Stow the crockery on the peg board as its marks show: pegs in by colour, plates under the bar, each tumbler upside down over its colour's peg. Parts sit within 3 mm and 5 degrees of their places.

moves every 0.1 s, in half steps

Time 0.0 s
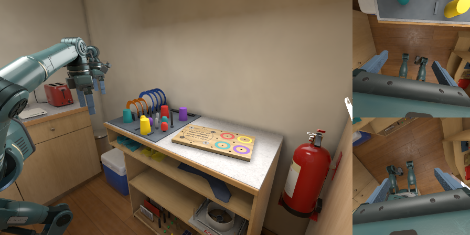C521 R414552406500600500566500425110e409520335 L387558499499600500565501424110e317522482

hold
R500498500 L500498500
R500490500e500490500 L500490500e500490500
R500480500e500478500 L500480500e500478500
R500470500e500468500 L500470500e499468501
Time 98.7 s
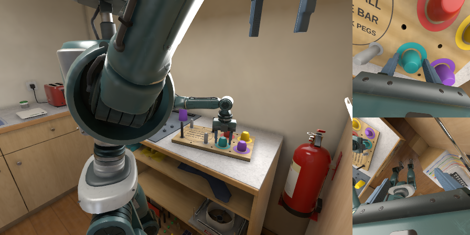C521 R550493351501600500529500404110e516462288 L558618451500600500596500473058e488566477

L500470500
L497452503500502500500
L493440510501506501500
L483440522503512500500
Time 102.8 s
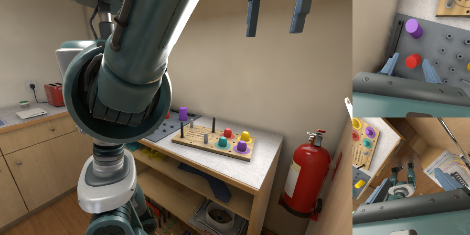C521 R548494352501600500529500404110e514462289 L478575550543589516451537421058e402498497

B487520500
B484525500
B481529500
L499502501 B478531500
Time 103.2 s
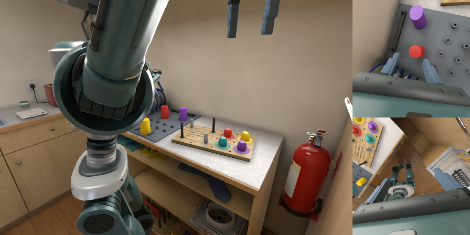C521 R539494360501600500529500404110e505462297 L470575558543589516451537421058e393498505

B476534500
B475536500
B475537500
B475537500
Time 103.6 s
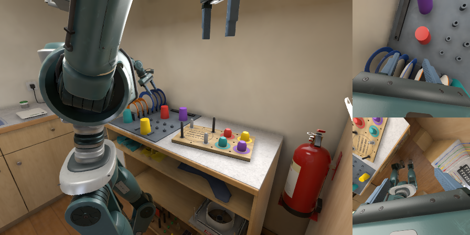C521 R525493371501600500529500404110e491462308 L455575569543589516451537421058e378498516

B475537500
B475536500
B477534500
B479530500
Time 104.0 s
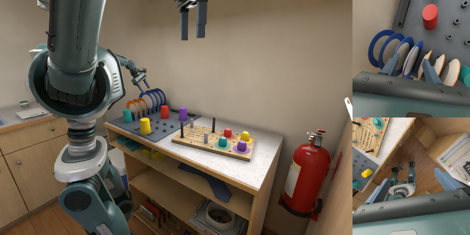C521 R509493384501600500529500404110e476462320 L439575582543589516451537421058e364498528

B482527500
B484523500
B487518501
B491513501
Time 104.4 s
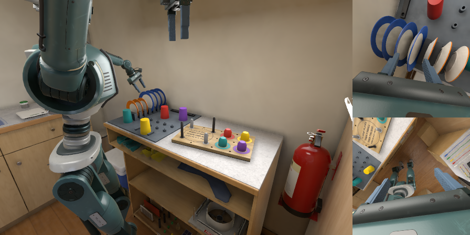C521 R500493391501600500529500404110e467462327 L430575589543589516452537421058e354498535

B495508500
hold
hold
hold
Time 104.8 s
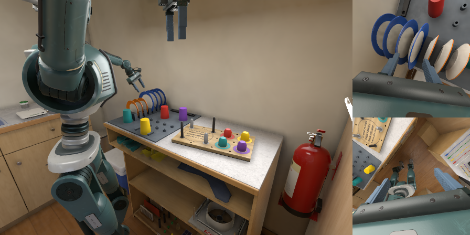C521 R499494392501600500529500404110e465462329 L429575590543589516451537421058e352498537

hold
hold
L500500500500500500466
hold
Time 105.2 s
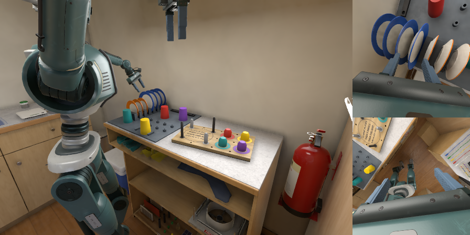C521 R499493392501600500529500404110e465462329 L429575590543589516451537421055e352498537

hold
hold
hold
hold
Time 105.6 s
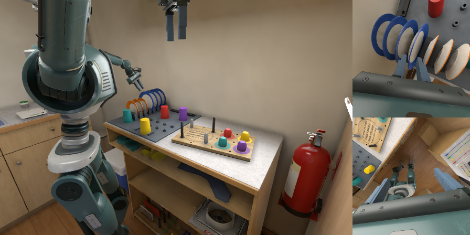C521 R499494392501600500529500404110e465462329 L429575590543589516451537421024e352498537

hold
L503504503
L506508506
L508516506499502501500
L511520506
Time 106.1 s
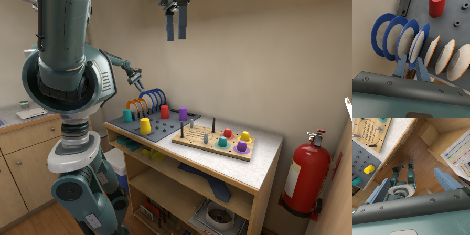C521 R499494392501600500529500404110e465462329 L430576591543589516451537421024e354499538

L514522506
L511520506
L508516503
L504510501
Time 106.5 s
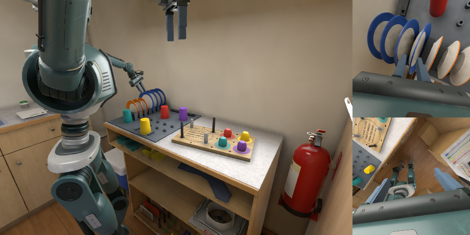C521 R499494392501600500529500404110e465462329 L433581592542589515451537421024e356501540

hold
hold
L500500500500502500476
hold
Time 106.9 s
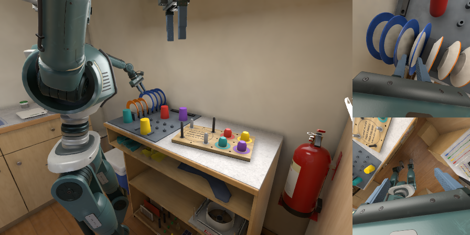C521 R499494392501600500529500404110e465462329 L433581592542589515450537421021e356502540

hold
hold
hold
L500494500500500500500
